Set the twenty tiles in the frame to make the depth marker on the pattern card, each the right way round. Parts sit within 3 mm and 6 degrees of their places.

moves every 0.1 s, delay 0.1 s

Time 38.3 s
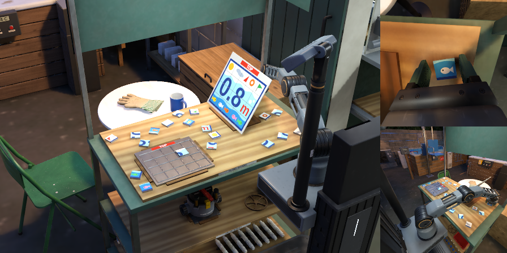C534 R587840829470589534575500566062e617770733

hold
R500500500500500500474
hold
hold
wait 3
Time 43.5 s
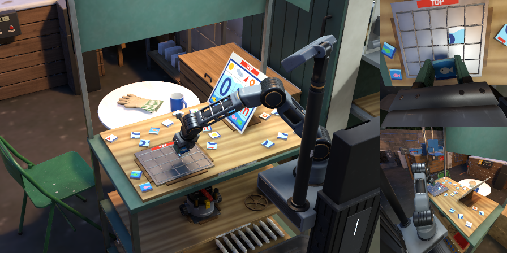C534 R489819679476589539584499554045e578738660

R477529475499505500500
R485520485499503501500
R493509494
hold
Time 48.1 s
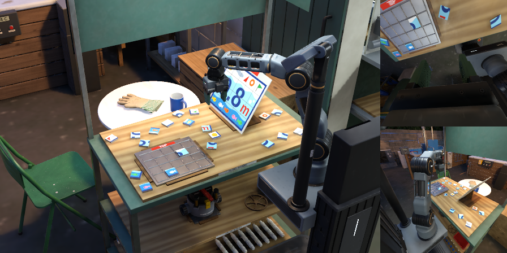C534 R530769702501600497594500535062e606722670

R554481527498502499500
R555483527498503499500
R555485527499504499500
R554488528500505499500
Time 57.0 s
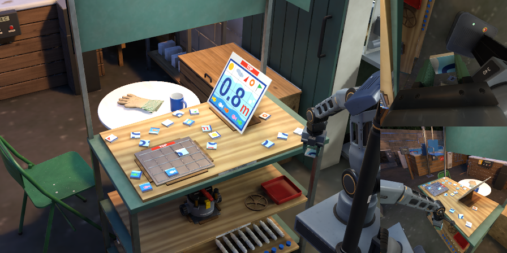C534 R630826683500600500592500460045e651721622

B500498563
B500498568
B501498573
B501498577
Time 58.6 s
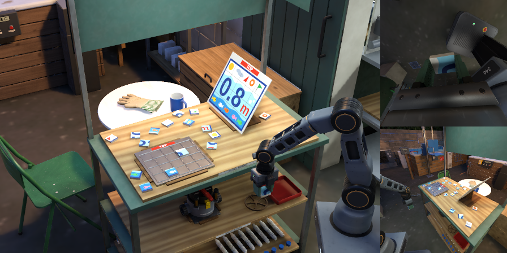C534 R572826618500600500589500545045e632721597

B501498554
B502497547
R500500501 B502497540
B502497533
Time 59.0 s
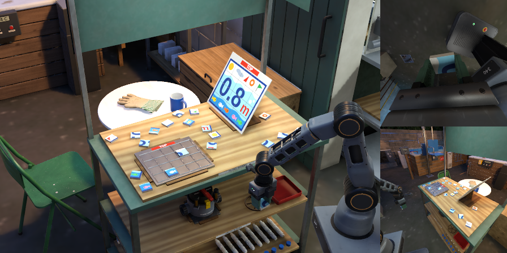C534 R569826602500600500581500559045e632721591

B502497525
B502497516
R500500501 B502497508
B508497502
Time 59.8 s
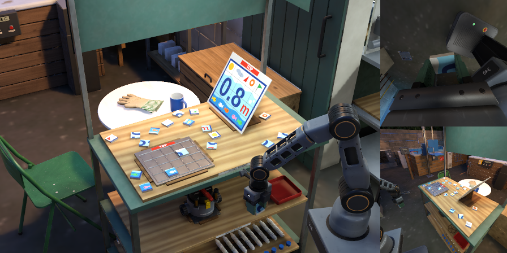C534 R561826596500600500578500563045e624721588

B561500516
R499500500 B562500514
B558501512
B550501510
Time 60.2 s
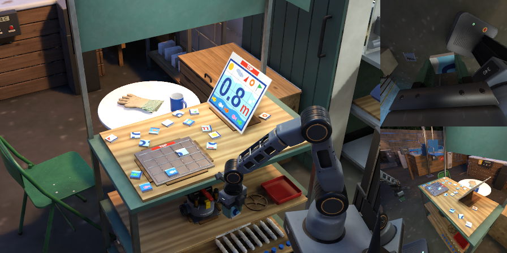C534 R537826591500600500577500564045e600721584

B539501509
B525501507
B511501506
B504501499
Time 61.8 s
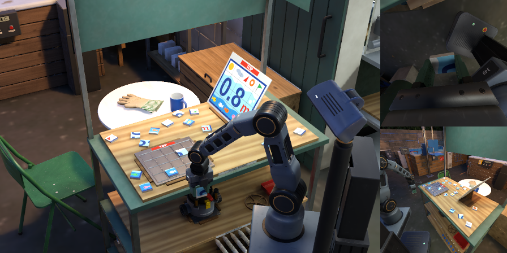C534 R509826623500600500594500534045e567721595

B530498415
B531498414
B531498415
B531498415
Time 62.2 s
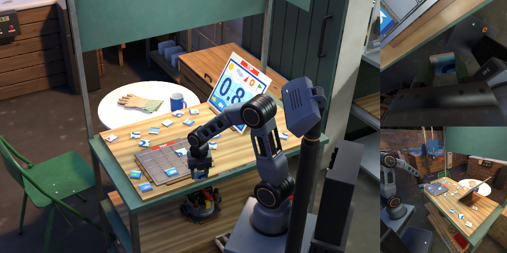C534 R510826649500600500599500510045e559721607

B531498416
B530498418
B529498421
B527498426
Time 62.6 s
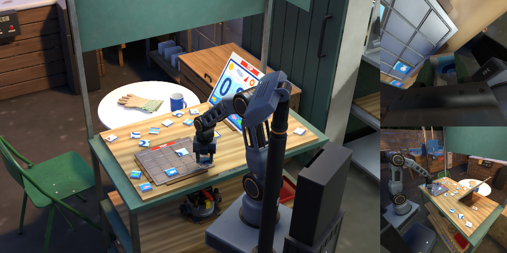C534 R517826673500600500599500486045e554721621

B525498431
B523499436
B522499442
B519499449
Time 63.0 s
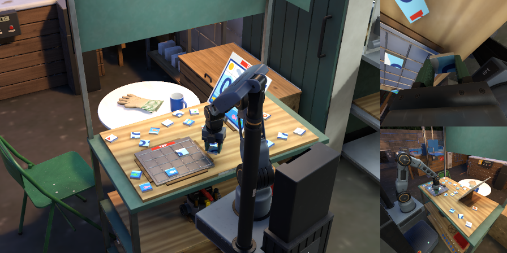C534 R528826692500600500594500466045e553721633

B517499455
R500499499 B514499464
B511500472
B507500480
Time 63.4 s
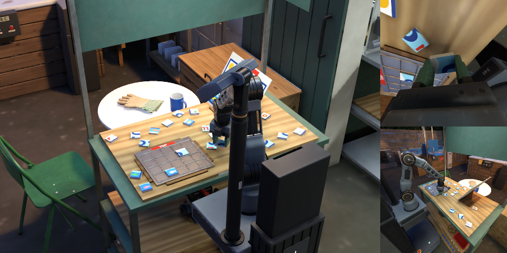C534 R537826704500600500588500452045e554721642

B504500488
R499500500
hold
hold
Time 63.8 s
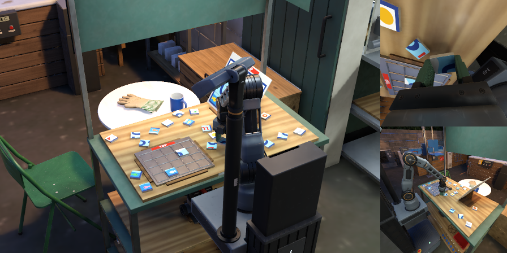C534 R539826706500600500586500450045e554721644

hold
R482497495500504500500
R463494490500509500500
R451493487500511500500
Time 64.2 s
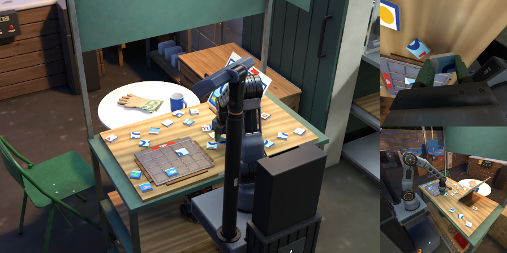C534 R536826705500600500585500448045e553721643

R448494487500512500500
R447495486500512500500
R446497486500512500500
R446499486500512501500
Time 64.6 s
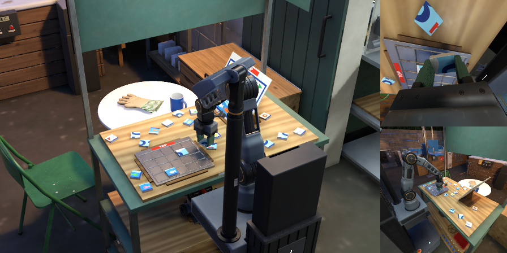C534 R515823700501600500575499434045e547721642

R446502486500513501500
R446505486500513501500
R447508487500512500500
R448512487500512500500
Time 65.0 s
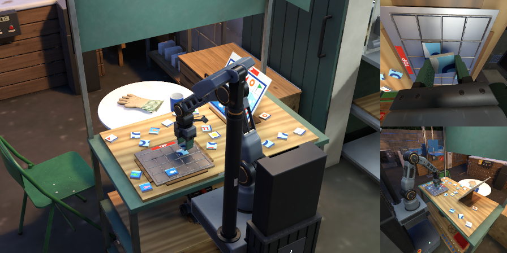C534 R489825693500600500560500420045e535725644

R450516487500512501500
R460519490500509501500
R472520493500506501500
R486514497
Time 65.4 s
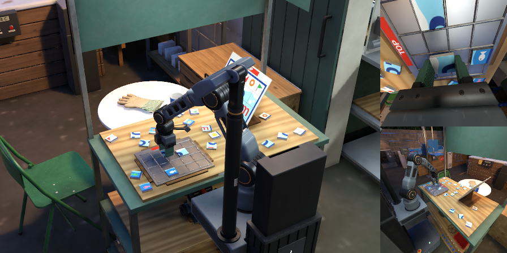C534 R472830688501600500549500413045e526729647

hold
hold
hold
R499501502500501500500
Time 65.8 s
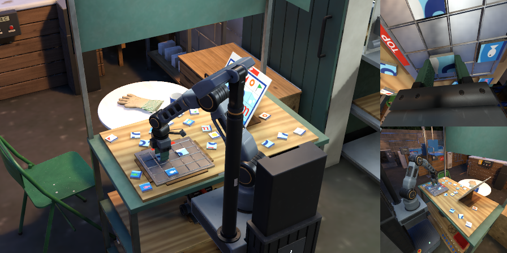C534 R469834688500600500547500412045e523731648

R498503504
R498507503
R499509501
R500509499
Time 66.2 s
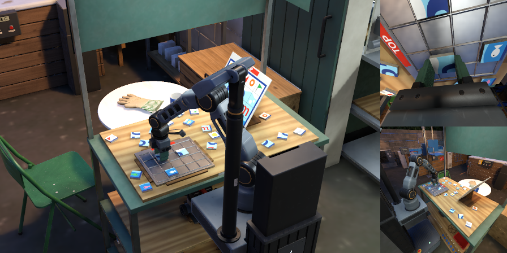C534 R468835689500600500546500411045e522732649

R501507500
R501504500
hold
hold
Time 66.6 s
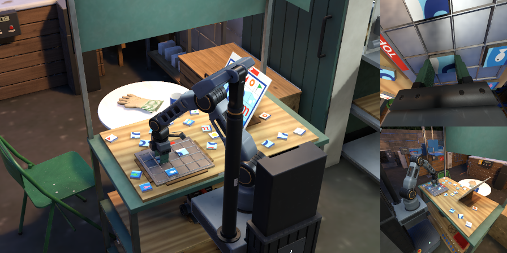C534 R468838689500600500546500411045e521734650

R500500500500500500517
hold
hold
hold
hold
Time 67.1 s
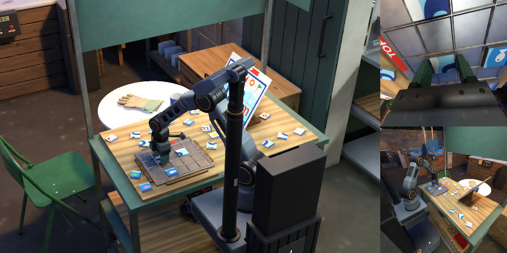C534 R468838689500600500546500411060e521734650

hold
R500498500
R500490500
R498482499500501500500
R486478490500508500500
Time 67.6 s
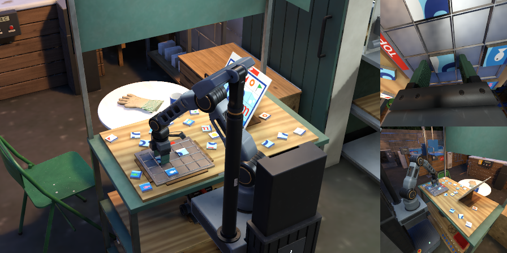C534 R468837689500600500546500411062e521733649

R471480480500515500500
R459487471500521499500
R453496466500525499500
R451503465500527500500
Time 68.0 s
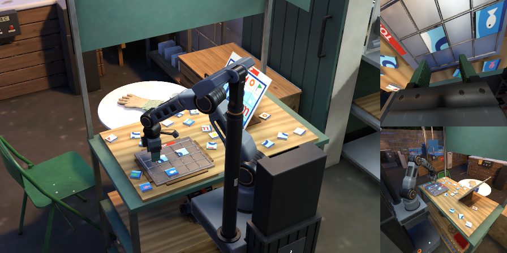C534 R458829681500600500528500404062e519733645

R453507466500526501500
R463514474500520501500
R475519483500514500500
R488514492500507500500
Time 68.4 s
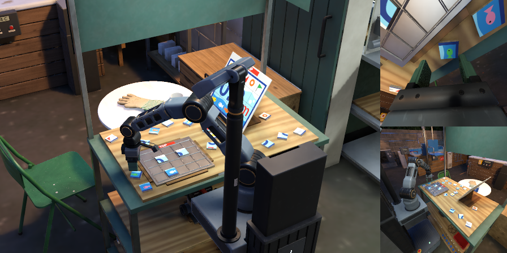C534 R439832667500600500493500400062e508740641

R496505497
R500500500500500501500
hold
R500501501
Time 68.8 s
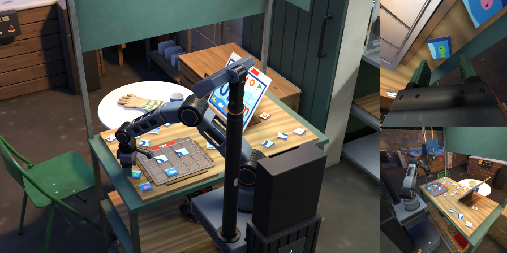C534 R436835665500600500487500401062e505743641

R500509501
R500518501
R500517500
R500510500
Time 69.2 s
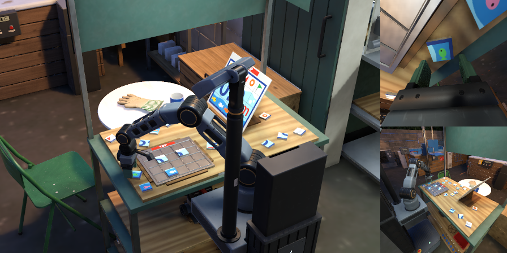C534 R436839666500600500487500401062e503744641

hold
R500501500
hold
hold
R500500500500500500474
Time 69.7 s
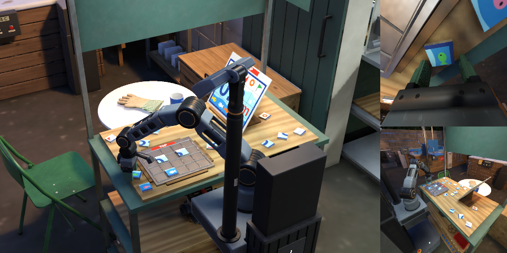C534 R436842665500600500487500401062e503745642

hold
hold
hold
hold
hold
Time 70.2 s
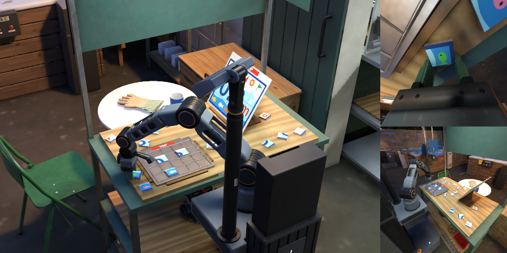C534 R436842665500600500487500401046e503745642

R501500501
hold
R500493501
R500480500
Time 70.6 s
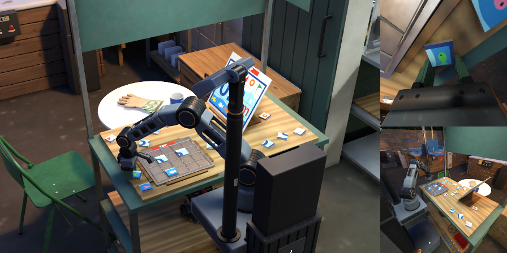C534 R436842666500600500487500401045e503745642

R509471502500498500500
R525472504500495500500
R541479508500491500500
R551486510500488500500
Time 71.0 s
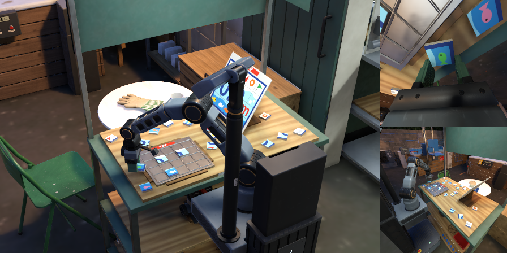C534 R442831667499600500492500400045e509739640

R556491510499487499500
R557495511499486499500
R557497511500486499500
R557499510500486499500
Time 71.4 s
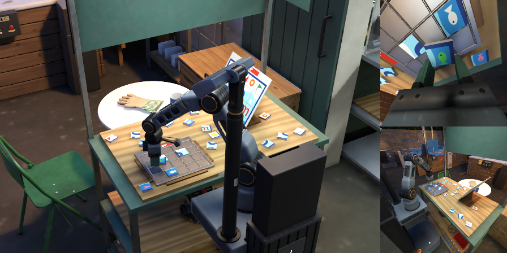C534 R465828671499600500511500401045e524728639

R558500510500486499500
R558502511500486500500
R558504511500486500500
R557507511500486499500
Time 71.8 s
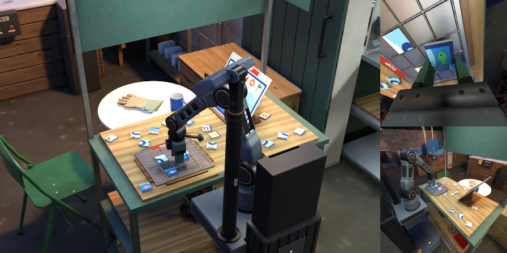C534 R493828677499600500533500406045e541721636

R550511510500488499500
R538515508500491499500
R523514505500495499500
R510508502
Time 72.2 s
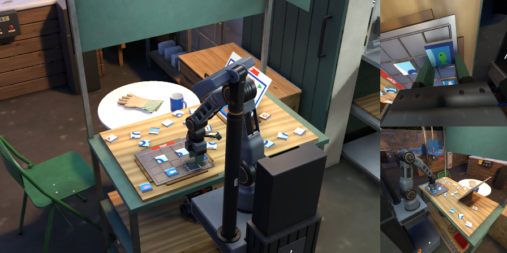C534 R508833680500600500545500411045e546720636

R503502500500499500500
hold
hold
hold
R499502504
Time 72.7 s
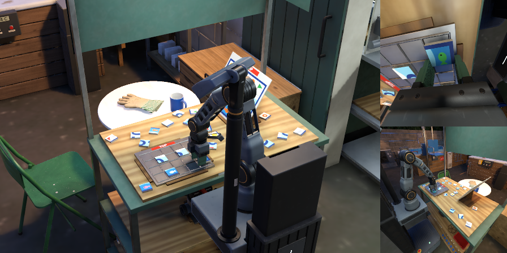C534 R510834680500600500546500411045e546720637

R498504506
R498507505
R500509501
R500509500501500500500
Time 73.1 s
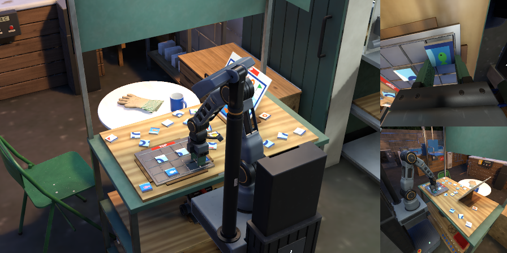C534 R509836682500600499546500411045e544721639

R500507500
R500504500
hold
hold
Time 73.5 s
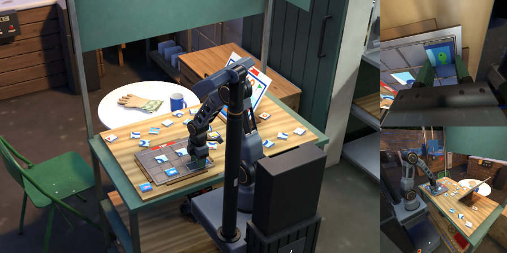C534 R509839681500600500546500411045e543722641

hold
R500500500500500500517
hold
hold
hold
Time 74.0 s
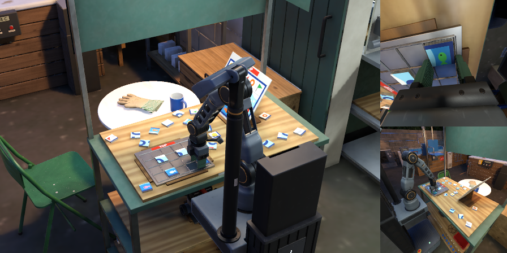C534 R509839681500600500546500411054e543722641

hold
hold
R500495500
R500485500
R508479504500498500500
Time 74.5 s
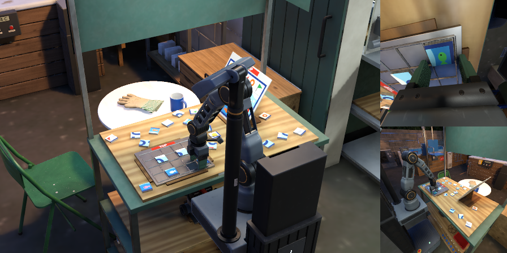C534 R509838681500600500546500411062e543721641

R524479513500495500500
R539484521499492500500
R548489525499490500500
R551493527500488500500
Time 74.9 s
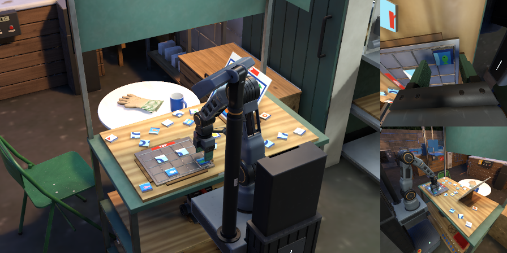C534 R521829688499600500554500416062e551719636

R553495528500488500500
R553496528500488499500
R553497528501488499500
R553499528501488499500
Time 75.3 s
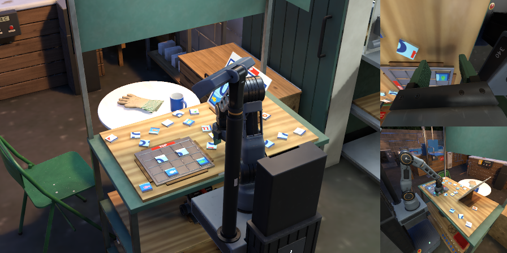C534 R540827698499600500566500425062e555719638

R553500528500488499500
R554500529500488499500
R554501529500489499500
R554502528500489500500
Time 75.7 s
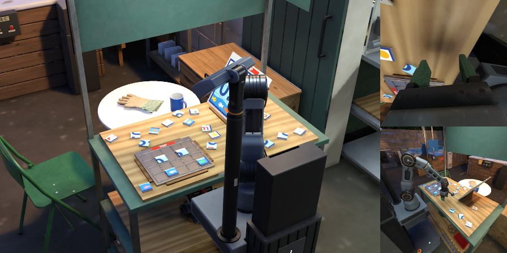C534 R562827710499600500578500437062e560721645

R553504529500488500500
R553505529501488499500
R554506529501488499500
R554507528500488499500
